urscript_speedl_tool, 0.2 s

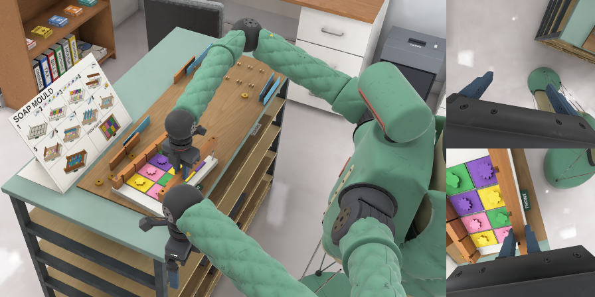R -75 1169 1129, 1 100 2, 85 0 -53, 19. L -43 1026 700, 0 100 0, 32 0 95, 110. Base. Camera 1289, 3 68 73, 100 -5 0

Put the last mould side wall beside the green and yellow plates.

speedl(in_tool([0.003, 0.001, 0.012, 0.00, 0.00, 0.00]), a=5) # right
rq_move(254) # right
speedl(in_tool([0.000, 0.000, 0.000, 0.00, 0.00, 0.00]), a=5) # left
rq_move(0) # left
set_base([0.000, 0.000, 0.00])
